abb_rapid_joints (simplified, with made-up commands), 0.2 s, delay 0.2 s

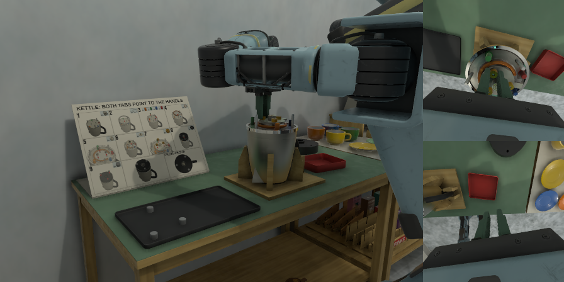R joints 129 69 -80 122 -74 106 -125, 393 -329 297, -1 0 -100, 1 -100 0, 16. L joints 118 14 -81 92 92 -99 68, 480 12 227, -2 1 -100, -19 -98 0, 16. Torso joints 406. Base. Camera -159 874 395, 69 -68 -23, -70 -71 0
T_ROB_R: MoveAbsJ [129.1,69.4,-80.0,121.9,-73.8,106.2,-125.1], v10, fine, tool0;
T_ROB_R: g_MoveTo 15.9;
T_ROB_L: MoveAbsJ [117.6,13.7,-81.3,92.1,92.0,-99.4,68.0], v10, fine, tool0;
T_ROB_L: g_MoveTo 16.1;
Set_torso [405.6];
Set_base [0.0,0.0,0.0];

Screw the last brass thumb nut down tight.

T_ROB_L: MoveAbsJ [118.1,14.0,-81.9,92.3,92.6,-98.5,90.7], v20, fine, tool0;
T_ROB_L: g_MoveTo 26.7;
